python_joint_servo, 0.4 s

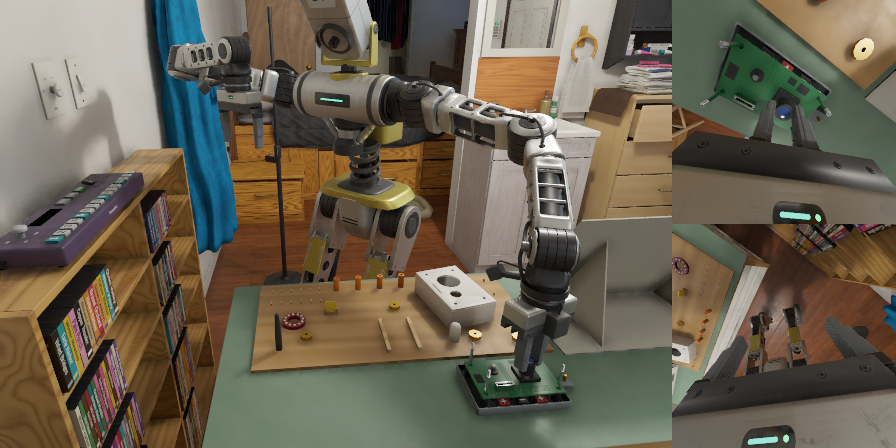R joints 110 41 -85 123 -67 96 -96, 320 -118 327, 0 0 -100, 0 -100 0, 110. L joints 62 79 -86 58 -82 68 -138, 358 631 63, 0 0 -100, -90 43 0, 24. Torso joints 419. Base. Camera 1013 748 569, -71 -58 -40, -63 78 0
right.servo_j([1.922, 0.708, -1.488, 2.147, -1.175, 1.681, -1.669])
right.gripper.move(0.110)
left.servo_j([1.084, 1.380, -1.493, 1.018, -1.431, 1.183, -2.406])
left.gripper.move(0.024)
torso.move(0.419)
base.move(0.000, 0.000, 0.000)

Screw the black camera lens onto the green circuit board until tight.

left.servo_j([1.071, 1.378, -1.475, 1.016, -1.436, 1.187, -2.749])
left.gripper.move(0.039)
